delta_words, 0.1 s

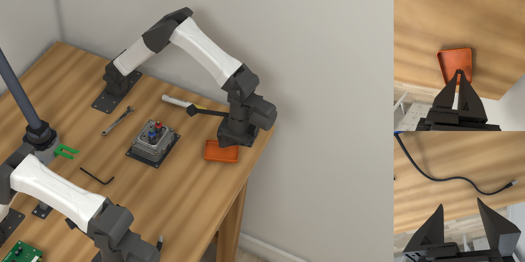R -168 1319 723, 0 100 5, 53 -5 85, 75. L 114 1401 1171, 1 100 -2, 40 1 92, 8. Camera 1435, 2 76 66, 100 -3 0

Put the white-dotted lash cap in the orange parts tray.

R right 0 L right 1 down 2 near 1 tipaway 0 close 4
